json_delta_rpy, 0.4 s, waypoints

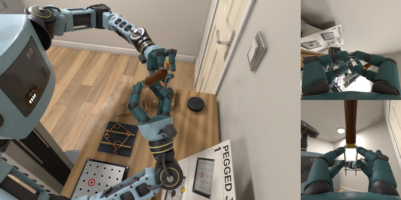R 449 -66 363, -26 75 61, 91 40 -10, 24, tips 19 -20 130, 19 20 130, -19 20 130, -19 -20 130. L 517 10 328, 40 -92 2, 9 6 99, 9, tips 19 13 109, 19 -13 109, -19 -13 109, -19 13 109. Base. Camera 457 -400 699, 1 65 -76, 100 0 1

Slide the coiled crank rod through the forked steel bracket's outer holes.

{"right": {"position": {"x": -0.2, "y": 0.1, "z": 0.4}, "grip": 0.09, "thumb": {"thumb_x": 0.1, "thumb_y": 26.9, "thumb_z": -12.0}, "index": {"index_x": -1.0, "index_y": -41.1, "index_z": -25.0}, "middle": {"middle_x": -1.0, "middle_y": -40.9, "middle_z": -25.0}, "ring": {"ring_x": -1.0, "ring_y": 42.0, "ring_z": -27.0}}, "left": {"position": {"x": 34.5, "y": -9.6, "z": -1.0}, "rotation": {"roll": 3.1, "pitch": 1.6, "yaw": -0.2}, "thumb": {"thumb_x": 0.0, "thumb_y": 0.0, "thumb_z": -0.1}, "index": {"index_x": 0.0, "index_y": 0.0, "index_z": -0.1}, "middle": {"middle_x": 0.0, "middle_y": -0.6, "middle_z": 0.0}, "ring": {"ring_x": 0.0, "ring_y": 0.2, "ring_z": -0.1}}, "base": {"forward": -0.1, "left": 0.1, "turn_left": 0.0}}
